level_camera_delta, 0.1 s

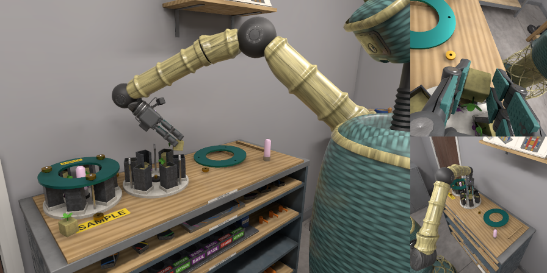R -112 298 1009, 73 68 5, 19 -14 -97, 35. Base. Camera 1362, 0 28 96, 100 0 0

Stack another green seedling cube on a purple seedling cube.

R500513499500500499496 B500500500
